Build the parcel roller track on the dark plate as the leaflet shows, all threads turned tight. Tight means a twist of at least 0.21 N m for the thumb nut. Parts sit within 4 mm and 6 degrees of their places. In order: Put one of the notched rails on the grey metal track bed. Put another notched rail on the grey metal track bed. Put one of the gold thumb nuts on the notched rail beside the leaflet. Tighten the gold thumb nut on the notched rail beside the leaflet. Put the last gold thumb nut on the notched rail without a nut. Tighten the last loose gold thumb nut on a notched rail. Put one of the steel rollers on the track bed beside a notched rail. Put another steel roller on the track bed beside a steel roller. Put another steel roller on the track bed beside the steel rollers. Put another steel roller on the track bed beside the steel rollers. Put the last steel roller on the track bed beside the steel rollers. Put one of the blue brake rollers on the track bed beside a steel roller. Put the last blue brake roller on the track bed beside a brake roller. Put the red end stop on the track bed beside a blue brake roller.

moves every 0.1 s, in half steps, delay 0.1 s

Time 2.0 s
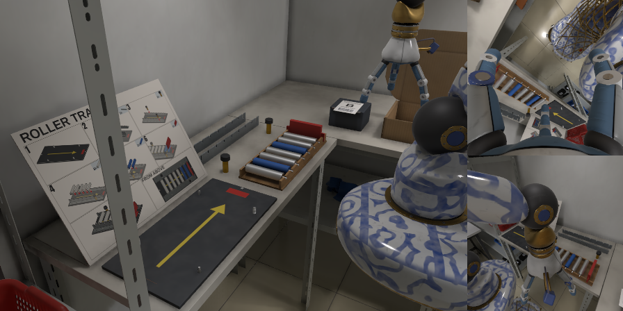C527 R602582490500600500472500404142t500418647i571541647m429541647e636496421

hold
R500502500t500506500i495497500m505497500
R500506500t500512500i490494500m510494500
R500506500i490494500m510494500
Rt500509499i491495499m509495499
Rt500506500i491495500m509495500
Rt500506500i490495500m510495500
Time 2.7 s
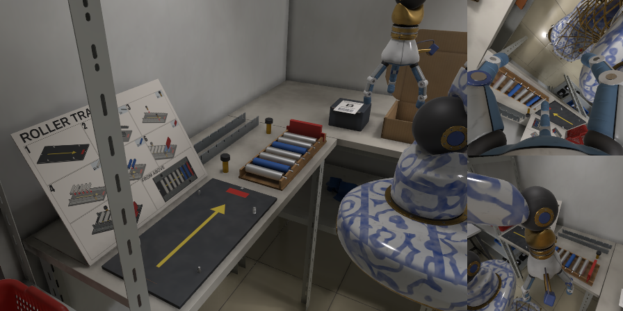C527 R602583490500600500472499404122t500430647i560534647m440534647e636496421

Rt500506500i490494500m510494500
Rt500507500i490494500m510494500
Rt500507500i490494500m510494500
Rt500508500i490494500m510494500 B503498500
Rt500508500i490494500m510494500 B513493500
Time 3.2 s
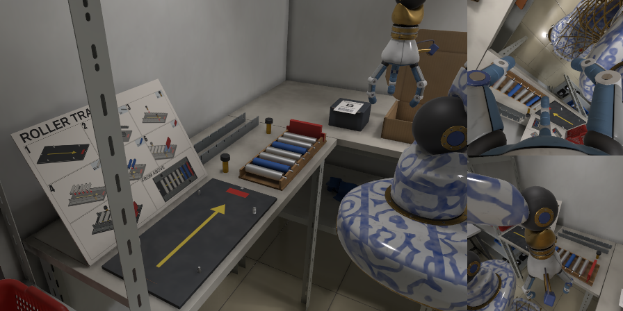C527 R602583490500600500472499404094t500440647i546526647m454526647e636496421

Rt500509500i490494500m510494500 B524488500
Rt500509500i489494500m511494500 B530484501
Rt500509500i489494500m511494500 B528485501
Rt500512500i489494500m511494500 B520489500
Rt500512500i489494500m511494500
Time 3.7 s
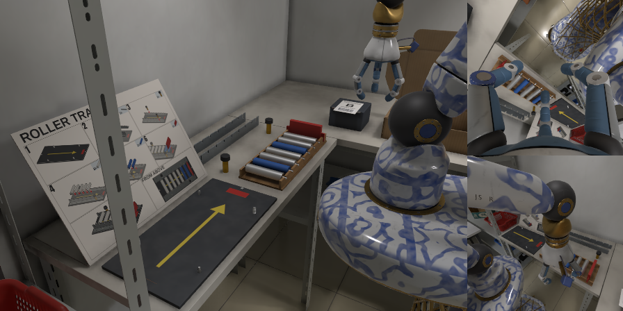C527 R593583500500600500472499404062t500454647i531518647m469518647e627496430

Rt500512500i495497500m505497500
Rt500512500i495497500m505497500
Rt500512500
Rt500504498i492495497m508495497
Rt500501500i499499500m501499500
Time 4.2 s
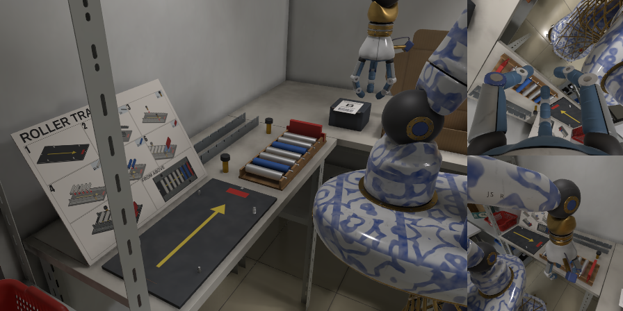C527 R591583501500600500472499404035t500472647i521512647m479512647e625496432

Rt500502499i499499499m501499499
Rt500509498i493496497m507496497
Rt500499500i502501500m498501500
Rt500499501i501501501m499501501
R496500502500502500500t500499502i505503502m495503502
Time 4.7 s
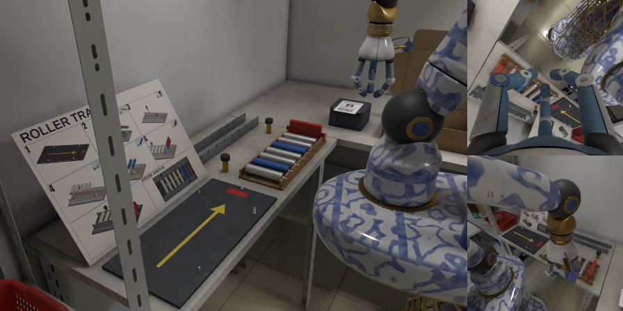C527 R591583501500600500472499404021t500478645i515508644m485508644e625496432

R488502506500506500500
R473504512500514500500t500502500
R450508522499524502500
R431512530499532502500
R419514536499538502500
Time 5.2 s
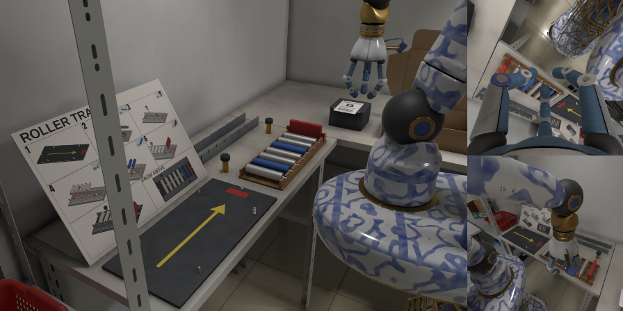C527 R585584504499600499462499408029t500477647i519511646m481511646e618493436

R415514537498540503500e424488552
R414512539499540504500e463504563
R415514537499542504500e487516571
R416516536499542504500e489522573
R415516537499540504500e484524572
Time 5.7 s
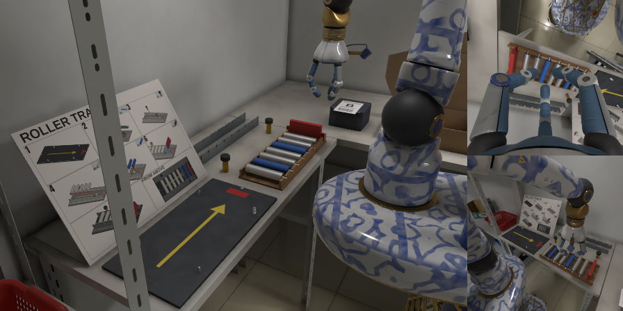C527 R563588513497600496430495428029t500477646i519511646m481511646e603492452

R413514536499540504500e477526568
R413514536499542504500e469526565
R413516536501542506500e463526560
R415516537501542506500e458528554
R416514536501542506500e459532552
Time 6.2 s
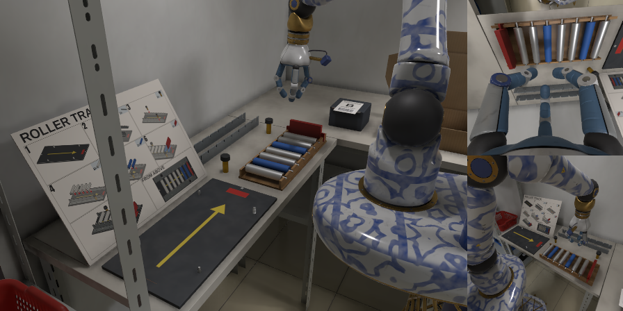C527 R539593524493600497408492460029t500477646i519511646m481511646e596499471

R414514535501540506500e462538554
R416514536501540506500e461540553
R415514537501542506500e458544551
R414516535501542506500e456550549
R414516535501542506500e453552544
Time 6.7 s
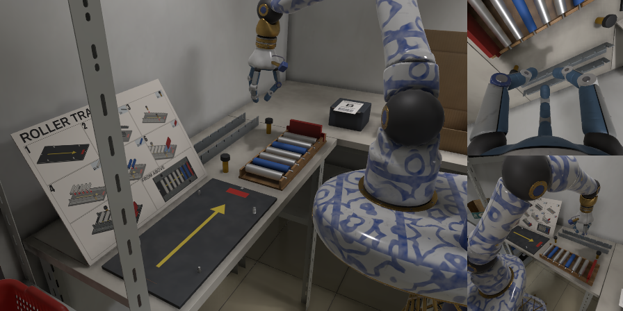C527 R516597534490599499401490498029t500477646i519511646m480511646e584510486

R416514536502542507500e446552539
R416518536503540505500e441554533
R420528534503538505500e441560530
R430540531502536504500e445566528
R447548525502528504500e457558522
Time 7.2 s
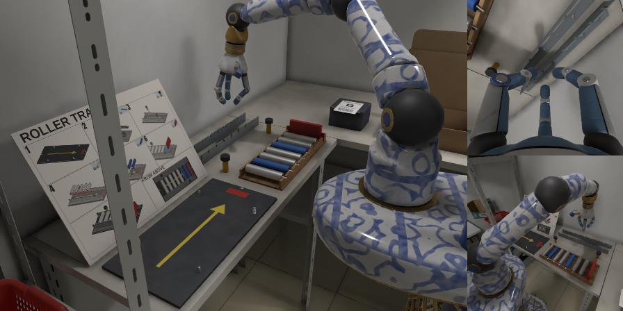C527 R493603543488599505407487535029t500477646i519511646m480511646e568526496

R464554517502518504500
R477558513503512502500
R487558507
R496546505502502501500
R499528502
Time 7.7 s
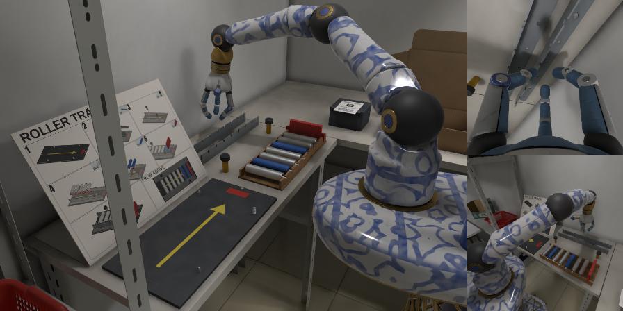C527 R484618548488599508415485550029t500477646i520511646m480511646e559538500

R500512500
hold
hold
hold
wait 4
R502510501
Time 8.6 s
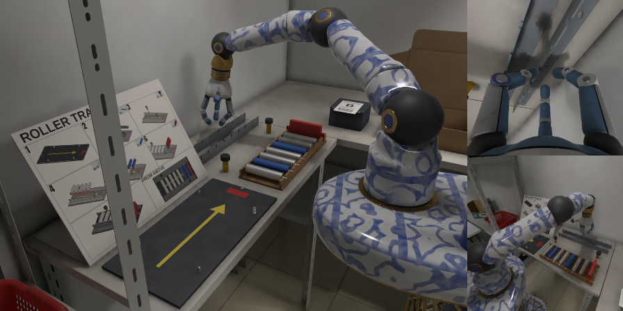C527 R484622548487599508415485550029t500477646i520511646m480511646e559540501

R503520502
R506530502
R506536502
R503536502
R502532501
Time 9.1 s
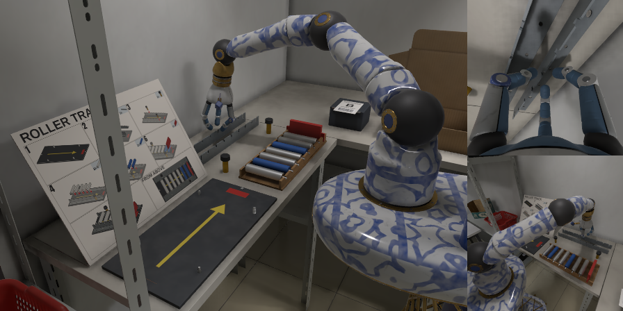C527 R485628548487599508415485550029t500477646i520511646m480511646e559543502

R500526500
R500518500
R500510500
hold
hold
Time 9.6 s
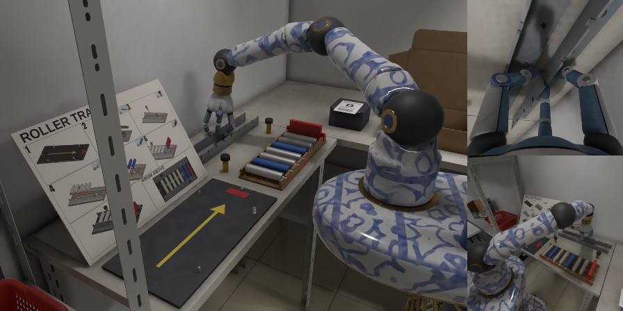C527 R485635548487599508415485550029t500477646i520511646m480511646e559546503

Rt500502500i498499500m502499500
Rt500505500i496498500m504498500
hold
Rt500505500i496498500m504498500
Rt500505500i496498500m504497500
Rt500505500i496498500m504497500
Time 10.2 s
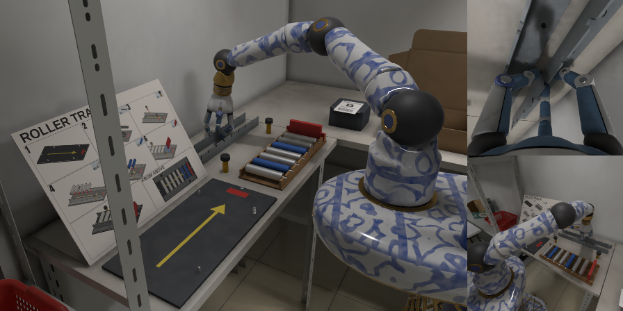C527 R485635548487599508415485550019t500483646i516509647m484509647e559546503

Rt500505500i496497500m504497500
Rt500505500i496497500m504498500
Rt500505500i496497500m505497500
Rt500505500i495497500m505497500
Rt500499500i495497500m505497500
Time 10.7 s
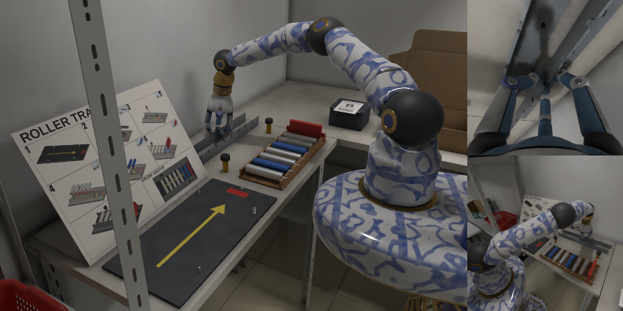C527 R485635548487599508415485550008t500490647i511507647m489507647e559546503

Rt500499499i494496499m506496499
Rt500502499i497497498m503497498
Rt500511496i489493493m511492493
Rt500518491i481488485m519488485
Rt500522487i476485480m525485480
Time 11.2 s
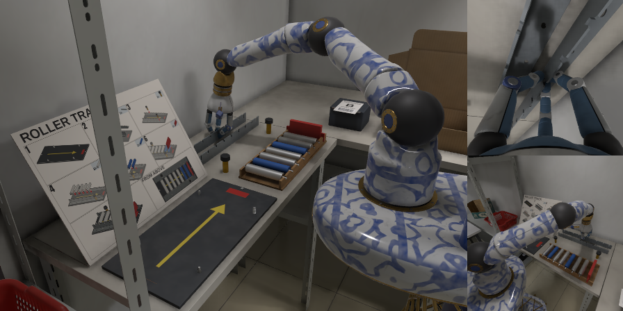C527 R485635548487599508415485550001t500490647i506505647m494505647e559546503

Rm524485480
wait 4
R501496498
hold
R500496500
hold
hold
R501486498
R501474498
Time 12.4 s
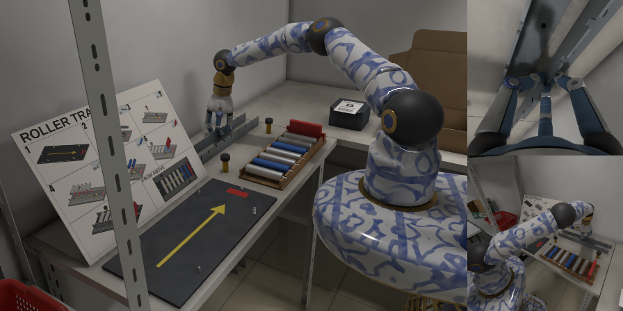C527 R485635548487599508415485550000t500492646i505505646m495505646e559546503

R501454498
R501436498
R501428498
R504428498
R515434491
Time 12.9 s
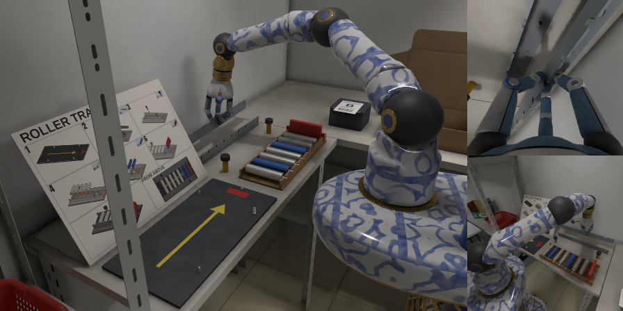C527 R485621548487599508415485550000t500492646i505505646m495505646e560540502

R529444482
R552464469e552444485
R570482459e568438482
R585492450e578436475
R590496441e579438468
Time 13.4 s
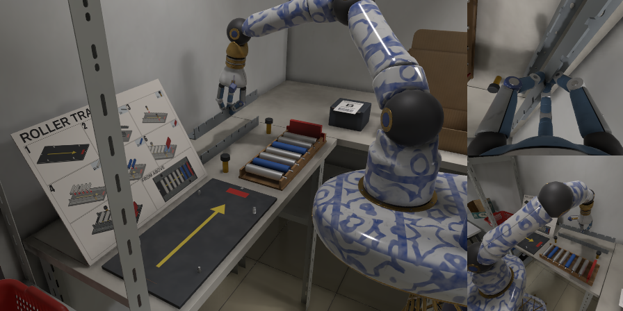C527 R497611541487599509415484550000t500492646i505505646m495505646e572526498

R580500428e566442461
R560500417e547444456
R532498403e524448453
R504496394e501454453
R481498388e482462455
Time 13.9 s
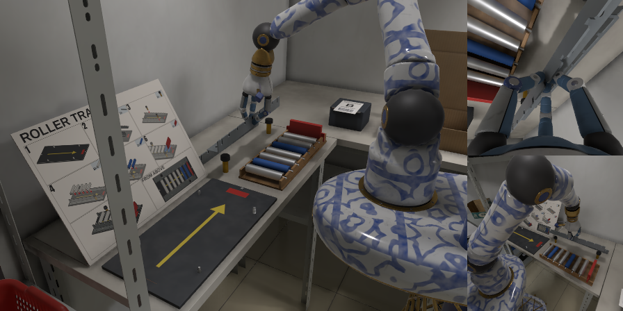C527 R513611518486599509415484550000t500492646i505505646m495505646e587510487

R465498392e468470463
R453496397e459478468
R445496401e454486471
R441496400499500502500e449490475
R441496403e447494476
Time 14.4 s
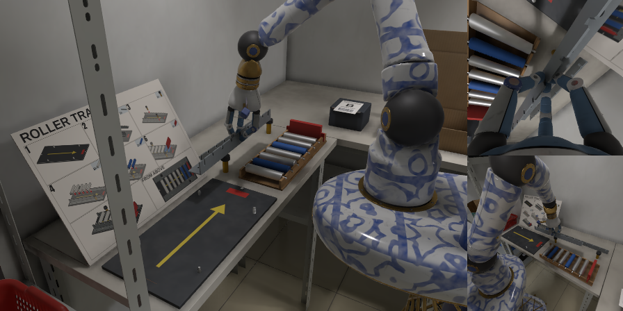C527 R502611490487599509415484550000t500492646i505505646m495505646e578503476

R443496404e447498476
R441494403e444502477
R441494403e443504476
R441496403498500503500e440506476
R443496404e441510474
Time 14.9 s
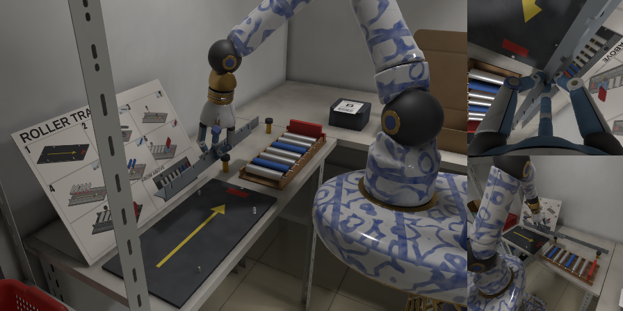C527 R486611464487599509415485551000t500492646i505505646m495505646e562502469

R444496406e440520483
R443494404e437532493
R447496412e437538499
R456506427e444536494
R468516444e451534495
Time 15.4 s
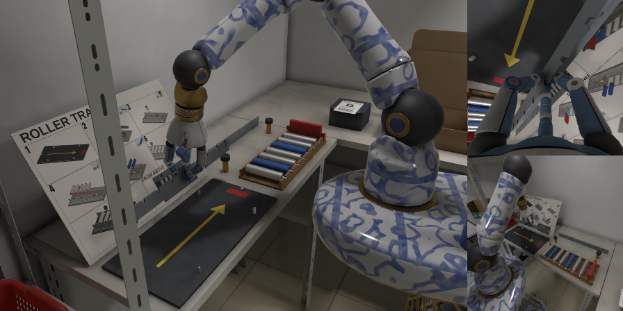C527 R471611439487599508415484551000t500492646i505505646m495505646e545509466

R480532467e459538506
R490542484499500502500e466540517
R497536495e479532517
R501524498e489522514
R503510500e497512508
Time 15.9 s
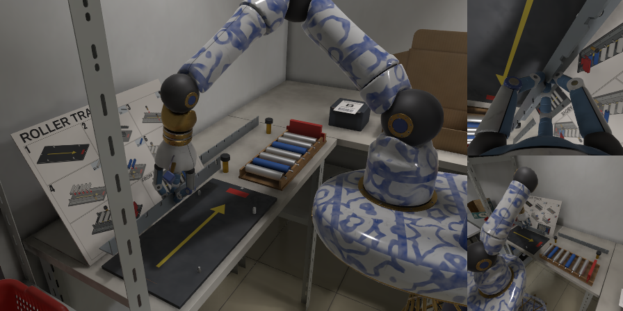C527 R466621433487599508415484551000t500492646i505505646m495505646e534519468

Re500502503
hold
hold
hold
hold
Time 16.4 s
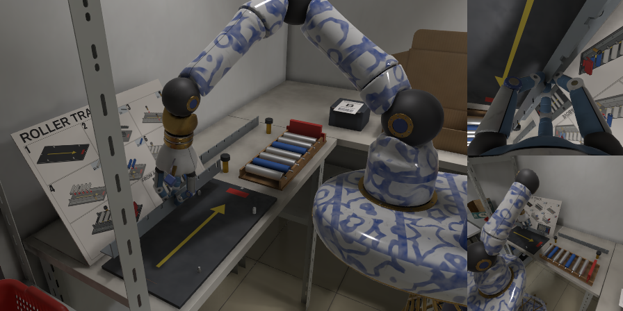C527 R467622433486599508415484551000t500492646i505505646m495505646e533521469

hold
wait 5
R502498501
R503500502
R503504502500500503500
R504504501
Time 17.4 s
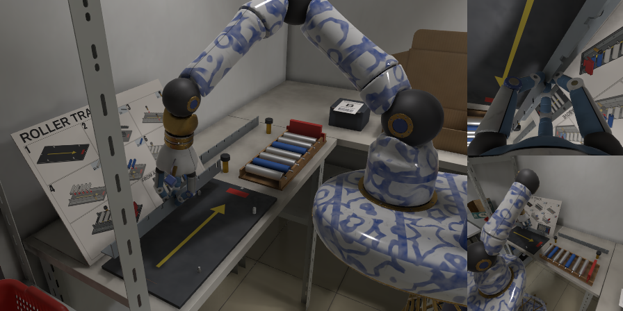C527 R467623433486599508415484551000t500492646i505505646m495505646e533521469

R504504501500500503500
R503506502502500504500
R505506504502500504500
R505506504499500504500
R503506502e502510514
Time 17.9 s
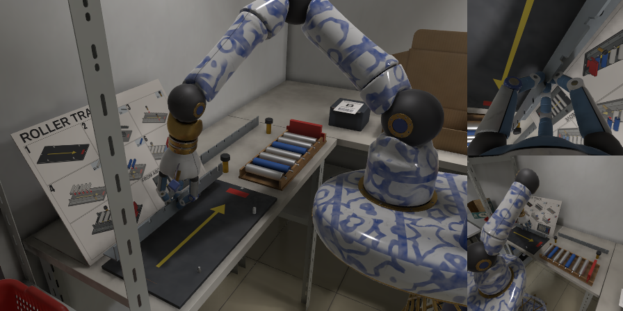C527 R468625433484598509416481551000t500492646i505505646m495505646e534521469

R503506500e498518516
R503506500e495514509
R500506500
R500506500
R500506500
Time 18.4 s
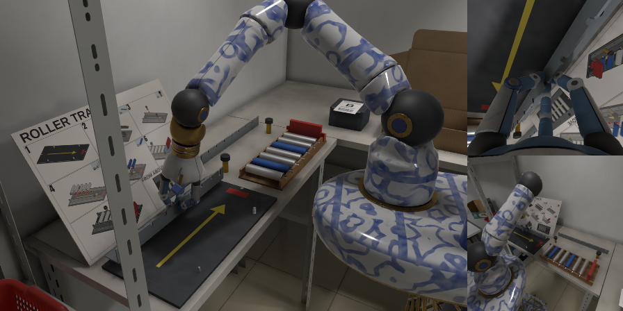C527 R468628434482598508416481551000t500492646i505505646m495505646e533524472

R500506500
R500506500
R500506500
R502504501502500501500
R502502501
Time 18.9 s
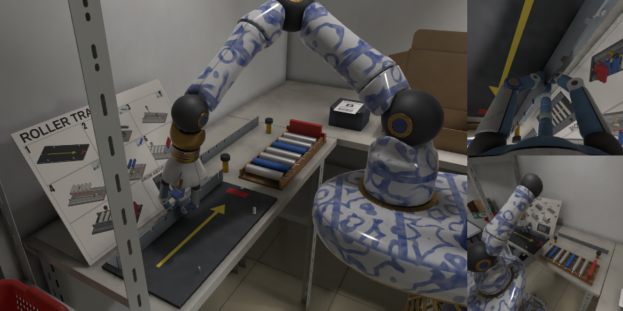C527 R468631434482598508416481551000t500492646i505505646m495505646e532525472

hold
hold
hold
R500500500t500511495i488492492m512492492
Rt500499500i499500500m501500500
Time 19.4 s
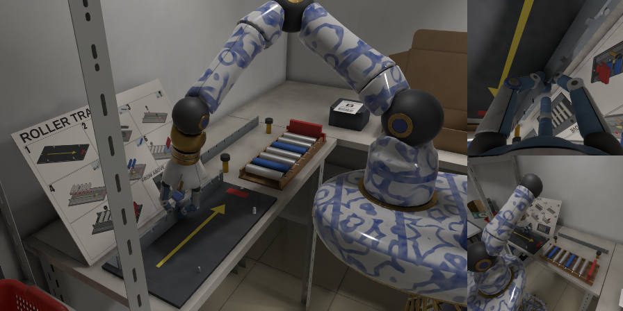C527 R468632434482598509416480551000t500492646i505505646m495505646e532525472

Ri501500500m499500500
Rt500499500i501501500m499501500
Rt500499499i502500499m499500499
Rt500498499i502501499m498501499
Rt500491499i508503499m492503499
Rt500487500i514506500m486506500
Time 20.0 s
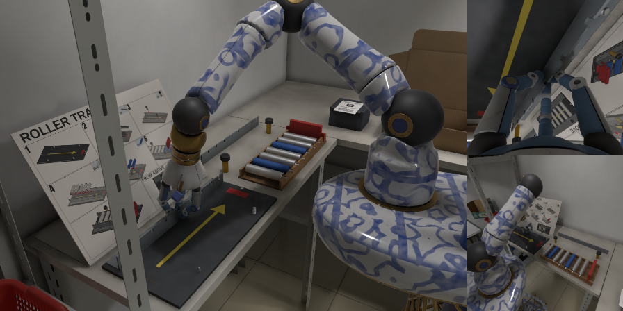C527 R468632434482598509416480551007t500488646i508507646m492507646e532525472

Rt500490500i511504500m488505500
Ri507503501m493503501
hold
hold
hold
Rm500499500
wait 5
R500500500
hold
hold
R500486500
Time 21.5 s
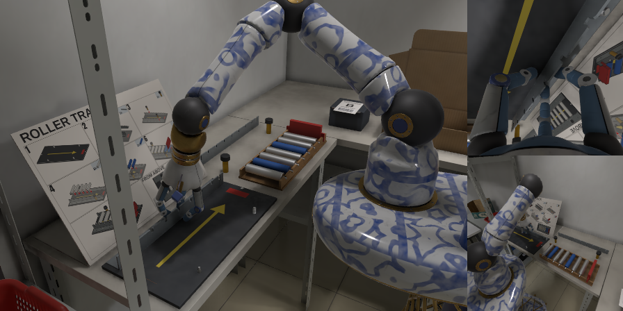C527 R468632434482598509416480551031t500477646i520512647m480511647e532525472

R500470500
R503444502500502500500
R505428509498506499500
R512434530498522496500
R519454553498540496500
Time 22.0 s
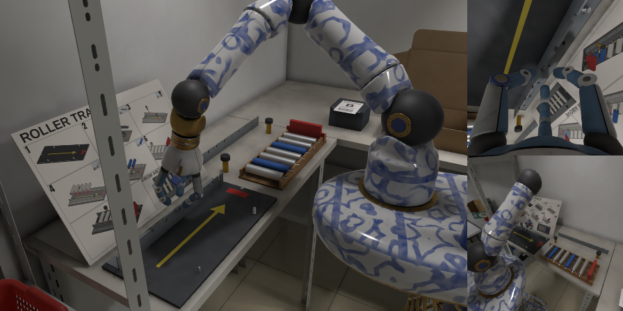C527 R468621435482598509417480552031t500477646i520512647m480511647e537520472

R529476576497556498500
R534492593495566496500
R536500600495572496500
R535500598495572496500
R533500597495572496500
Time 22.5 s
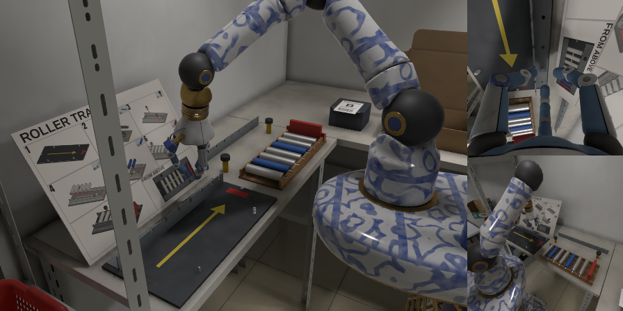C527 R476615456491599512455485588031t500477646i520512647m480511647e548514476

R530500595494572498500
R527500589496572499500
R527498589496574499500
R523498587494572501500
R520500584495572503500
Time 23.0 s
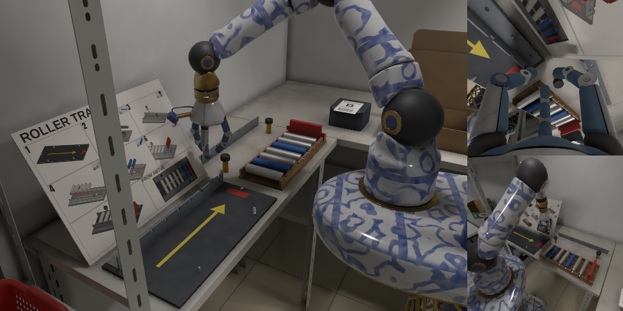C527 R485615481501600510522490597031t500477646i520512647m480511647e555513481

R518500580495572503500
R520498579496572502500e519518528
R518498578498572503500
R516500576498570506500
R515500575498572506500
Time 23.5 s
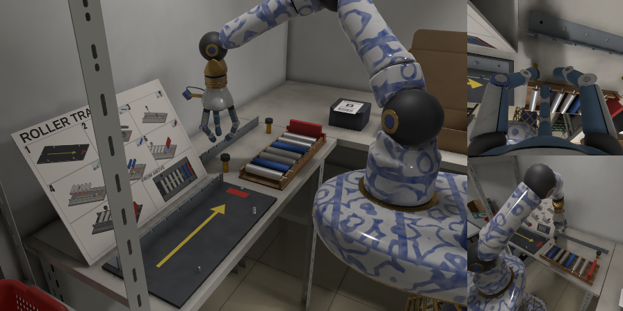C527 R490615503504600503579495561031t500477646i520512647m480511647e560517487

R513500574498572506500
R514498572498572506500
R514498572499572507500
R514500572502572507500
R513504568502568507500e493510505
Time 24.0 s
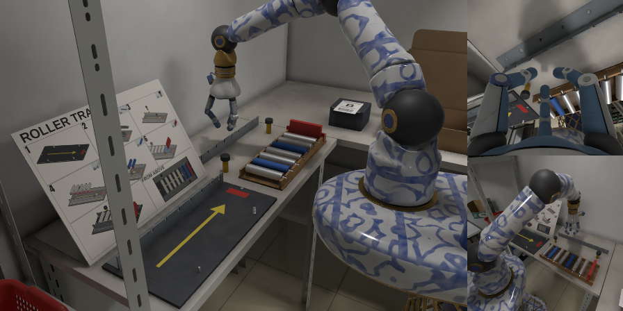C527 R494615523499600500600501496031t500477646i520512647m480511647e562520491

R510512561501558506500e480506497
R508514542499534504500e481504495
hold
R500500503
hold
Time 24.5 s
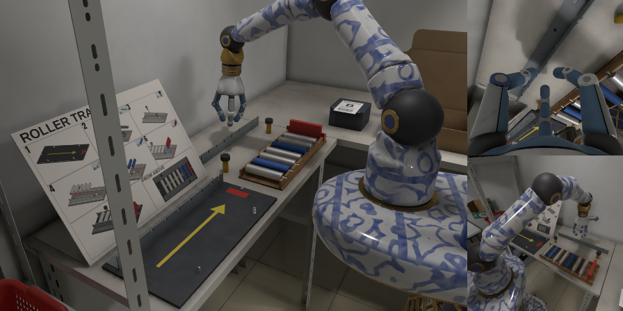C527 R496617536496600500590504456031t500477646i520512647m480511647e559522491

hold
R501502498500492500500
R501502498501480498500e513514515
R500502500500462497500e520526526
R500502503498448496500
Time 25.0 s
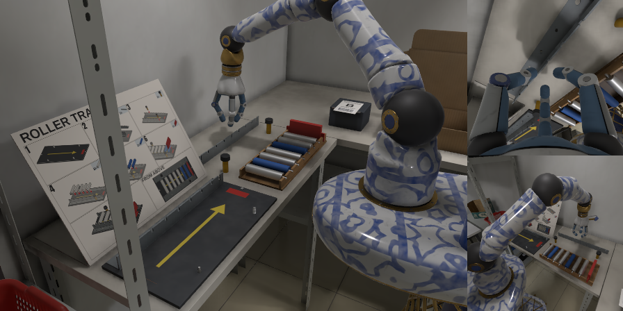C527 R496617536496600501593504463031t500477646i520512647m480511647e560524492

R500504503499438494500e513532525
R499504502502432494500
R500504503502430494500
R499504502502428494500e508530519
R499506502502428494500
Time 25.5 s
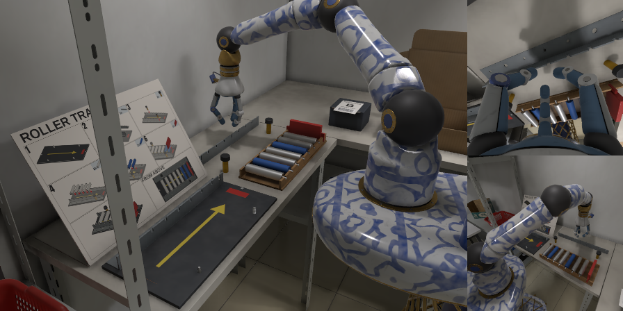C527 R496618537500600499598500521031t500477646i520512647m480511647e563531498

R500506503502430497500
R498504499504430495500
R500502500504428495500
R500504500504428495500
R502504501504430498500
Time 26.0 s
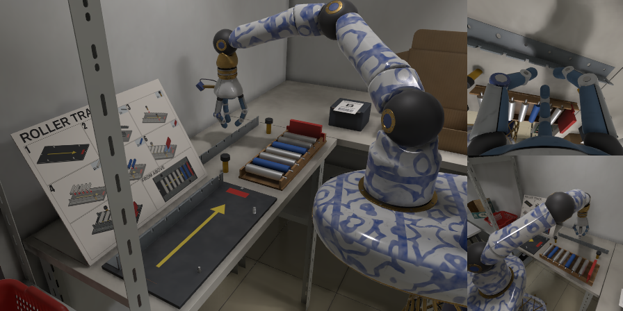C527 R496619537503600503563495578031t500477646i520512647m480511647e565536501

R499504502504428498500
R500504500504430498500
R502504501506430499500
R503504502506428499500
R500504503506428499500
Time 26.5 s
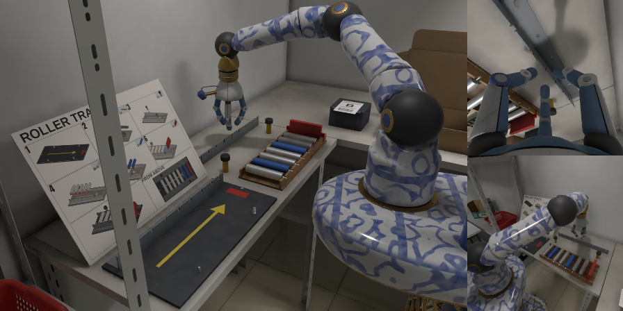C527 R496620538500600509501491600031t500477646i520512647m480511647e569537503

R499504502504428501500e521502506
R500504500504430501500
R502504501504430501500
R500504503503434502500
R502504504503440502500
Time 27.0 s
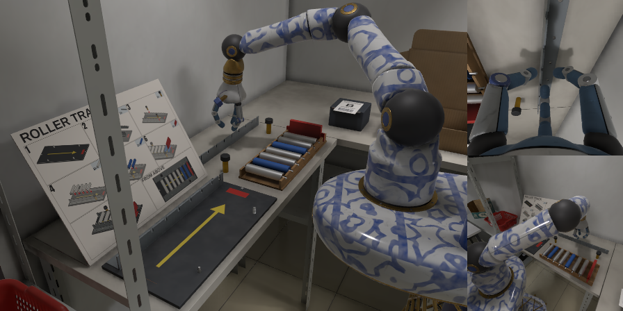C527 R495622538492599511438486577031t500477646i520512647m480511647e574538505

R502502501502456501500
R500500500502474501500
R500500500499488502500
hold
R500500500500500500500
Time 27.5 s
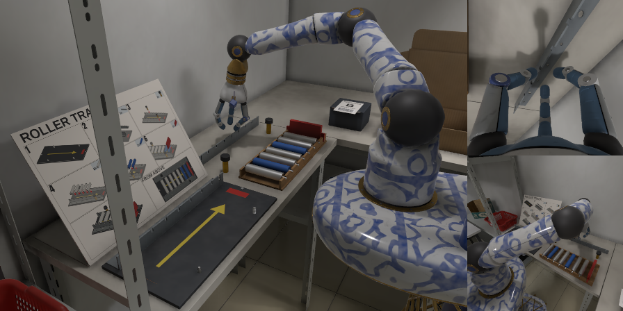C527 R495622538486599508415484551031t500477646i520512647m480511647e578541506

hold
hold
hold
hold
hold
R502510501
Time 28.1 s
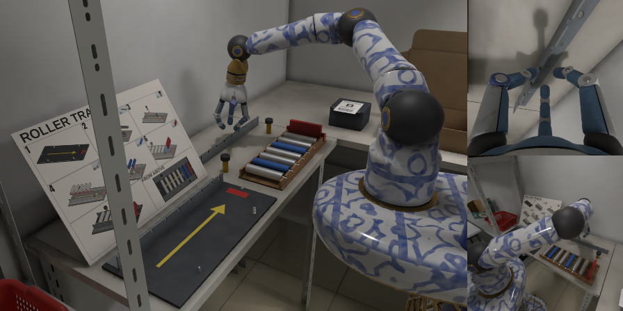C527 R495622538486599508415484551031t500477646i520512647m480511647e578541506

R503520502
R503528502
R504534501
R503534500
R502530501
